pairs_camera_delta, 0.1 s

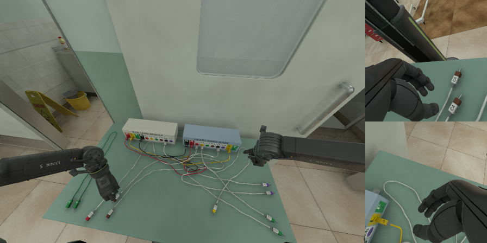R 312 156 581, -35 22 91, 84 51 20, 19, tips 13 23 104, 20 55 106, 5 55 105, -8 34 55, -18 33 50. L -314 310 532, -8 67 74, -56 -65 52, 19, tips 12 -23 104, 20 -55 105, 5 -55 105, -8 -34 55, -18 -32 50. Base. Camera 695, 0 -70 -71

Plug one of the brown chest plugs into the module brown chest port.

R: thumb thumb_x=-1 thumb_y=-1 thumb_z=+0 index index_x=+0 index_y=+0 index_z=+0 middle middle_x=+0 middle_y=+1 middle_z=+0 little little_x=-1 little_y=+0 little_z=-1 | L: position x=-1 y=+12 z=-3 rotation rx=-3.3 ry=-8.8 rz=-8.9 grip=+1 thumb thumb_x=+0 thumb_y=+0 thumb_z=+0 index index_x=+0 index_y=+0 index_z=+0 middle middle_x=+0 middle_y=+0 middle_z=+1 ring ring_x=+0 ring_y=+0 ring_z=-1 little little_x=+0 little_y=+0 little_z=+0 | base forward=+0 left=+0 turn_left=+0.0
